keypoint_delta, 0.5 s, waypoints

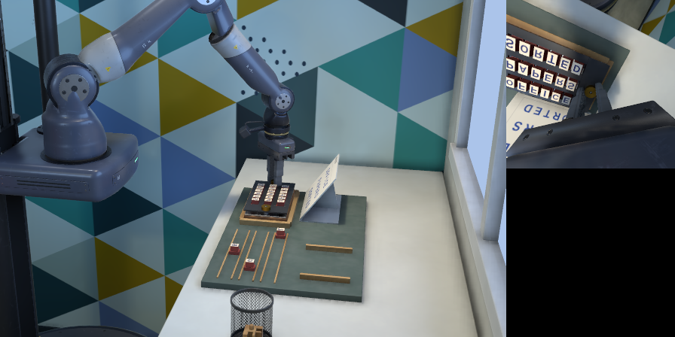R 68 722 1814, -1 100 0, -49 0 87, 21. Base. Camera 785, 1 36 93, 100 -2 0

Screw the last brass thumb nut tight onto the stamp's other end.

R500500500508500487493500513 B500500500
